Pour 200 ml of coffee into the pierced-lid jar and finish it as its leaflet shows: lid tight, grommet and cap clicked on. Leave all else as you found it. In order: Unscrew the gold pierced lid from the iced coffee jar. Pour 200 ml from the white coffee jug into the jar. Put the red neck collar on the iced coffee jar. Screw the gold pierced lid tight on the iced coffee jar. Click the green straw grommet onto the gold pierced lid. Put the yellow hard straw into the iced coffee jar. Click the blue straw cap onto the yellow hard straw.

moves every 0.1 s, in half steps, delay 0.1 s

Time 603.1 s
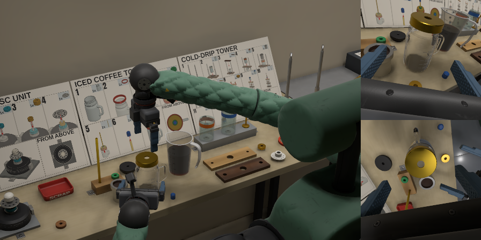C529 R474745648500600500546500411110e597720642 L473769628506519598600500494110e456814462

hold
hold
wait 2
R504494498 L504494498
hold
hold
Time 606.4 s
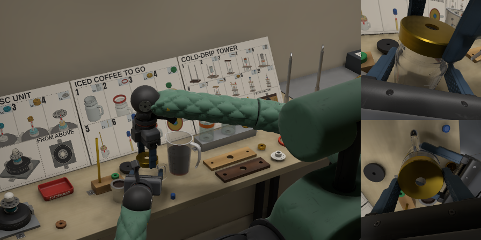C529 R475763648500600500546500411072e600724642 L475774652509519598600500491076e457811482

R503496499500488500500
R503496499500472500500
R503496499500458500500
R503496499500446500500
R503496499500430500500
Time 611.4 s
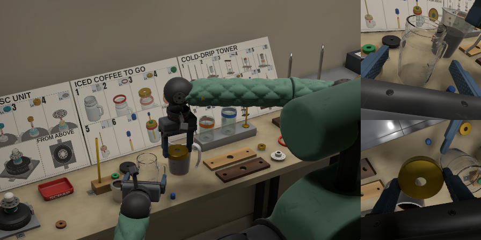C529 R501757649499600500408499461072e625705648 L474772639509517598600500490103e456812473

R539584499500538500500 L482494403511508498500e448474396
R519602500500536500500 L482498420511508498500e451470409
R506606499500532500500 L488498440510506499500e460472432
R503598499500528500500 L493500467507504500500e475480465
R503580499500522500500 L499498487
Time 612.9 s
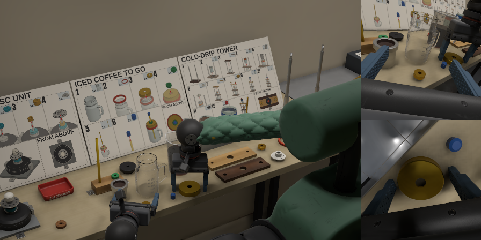C529 R509792650500600500400500501090e634723646 L469772618516508598599500484103e444806445

hold
hold
R499482497498504503500
R499454497496512510500
R503438495492520516500
R509442489490526520500
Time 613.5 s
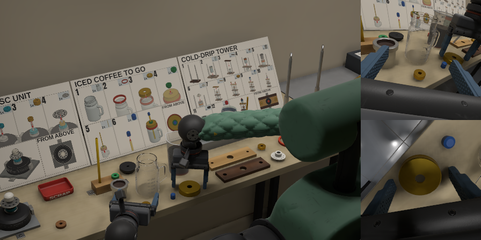C529 R508787649495600498400496506090e636722646 L469772618516508598599500484103e444806445

R516462486489530521500
R521478482488530523500
R523488482486530522500
R524490485486530522500
R523490486488528523500e557516484
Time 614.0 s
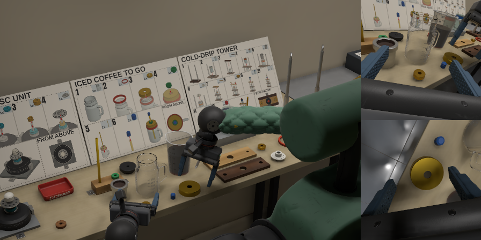C529 R513779645472596491410478537090e655726643 L469771618516508598599500484103e444806445

R521490485489528521500
R520490487488530523500
R517490492488530523500
R515488498488530523500
R514488500486530522500
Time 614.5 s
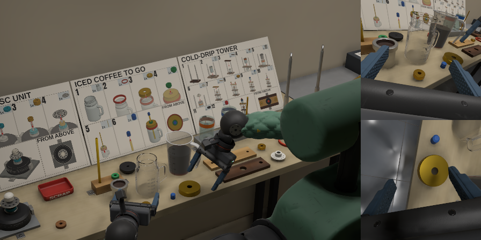C529 R518777643453588491427467560090e668728639 L470771618516508598599500484103e444806445

R512490503487528520500
R510490506489528521500
R507488507488530523500
R508488510488530523500
R506486513488530523500
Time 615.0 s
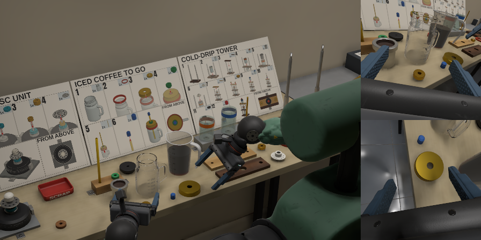C529 R521775646433575498456463582090e683733632 L470771618516508598599500484103e444806445

R506488513489530521500
R507488514489530521500
R509486513489530521500
R509486513488530523500
R507488514488530523500
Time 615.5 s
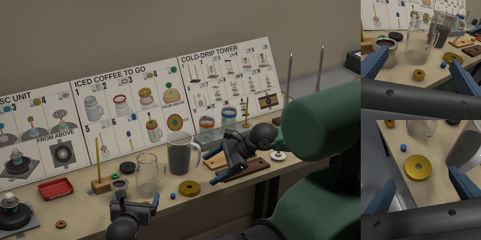C529 R523772649422562509485467593090e690736627 L470771618516508598599500484103e444806445

R507488514490530522500
R507488514490530522500e513532480
R509488515488530523500e512538477
R509488515488530523500
R510488514489530521500
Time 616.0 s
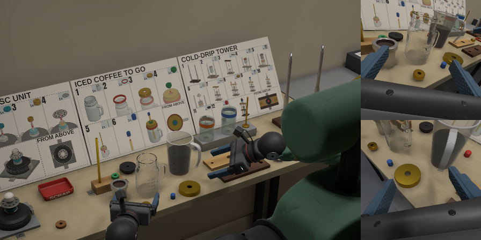C529 R526769655415546527520479596090e697747619 L470771618516508598599500484103e444806445

R510486514489530521500
R509488515489530521500
R511490516488530523500
R510488514490528520500
R508490510492522516500
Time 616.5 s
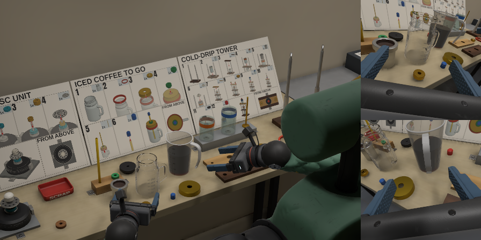C529 R529767659417534545547496588090e696765609 L470771618516508598599500484103e444806445

R506492506495516511500e481556471
Re486538481
hold
hold
hold
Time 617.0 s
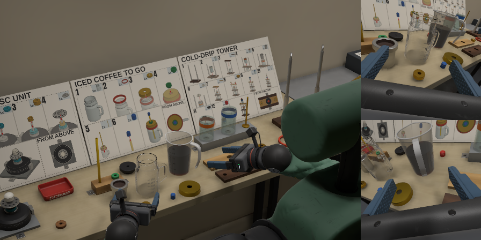C529 R530766660419531550553501585090e695772604 L470771618516508598599500484103e444806445

hold
hold
R496496495
hold
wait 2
R478504512500498500462
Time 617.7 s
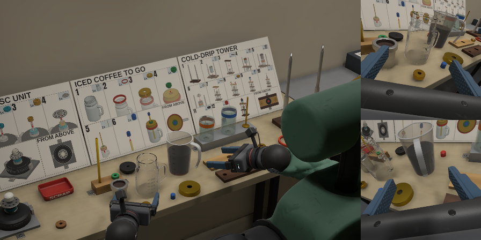C529 R529766660419531550553501585090e694772604 L470771618516508598599500484103e444806445

R454512528
R435518539501496498500e430514531
R428520542503496499500e425510535
R440514535e434508529
R457510522500498500500e450510518
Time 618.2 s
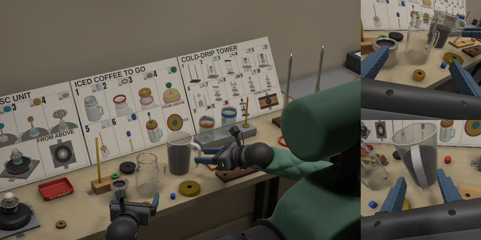C529 R514771670418530548551500586052e679775611 L469772618516508598599500484103e444806445

R480502509
L502496497
hold
hold
hold
hold
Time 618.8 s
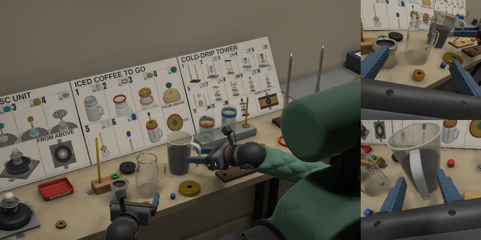C529 R511772671418531548550500587052e676776612 L470771618516508598599500484103e444806445

R501498498
R503498499
hold
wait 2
R505496496500498500500
R509496494
